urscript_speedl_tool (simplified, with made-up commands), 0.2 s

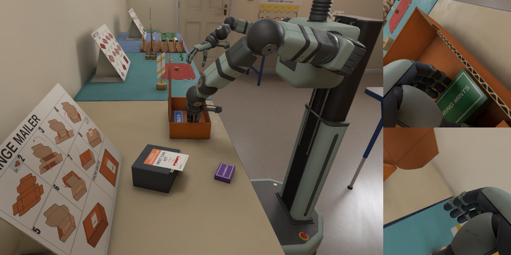R 40 343 1250, -26 95 -15, -84 -30 -45, 70, tips 12 -2 104, 18 80 105, 3 81 105, -11 81 103. L 35 501 881, -1 100 0, 7 0 -100, 59, tips 12 -3 105, 18 -75 105, 3 -75 105, -10 -75 102. Base. Camera 1318, 2 50 87, 100 -4 0

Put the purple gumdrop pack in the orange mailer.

right: speedl(in_tool([0.000, 0.000, 0.000, 0.00, 0.00, 0.00]), a=5)
right: rq_move(32)
right: set_thumb([0.000, 0.000, 0.000])
right: set_index([0.000, 0.000, 0.000])
right: set_middle([0.000, 0.000, 0.000])
right: set_ring([0.000, 0.000, 0.000])
left: speedl(in_tool([-0.003, -0.004, -0.111, 0.00, 0.00, 0.00]), a=5)
left: rq_move(65)
left: set_thumb([0.000, 0.000, 0.000])
left: set_index([-0.005, -0.002, 0.000])
left: set_middle([0.000, -0.006, 0.000])
left: set_ring([0.000, 0.000, 0.000])
set_base([0.000, 0.000, 0.00])
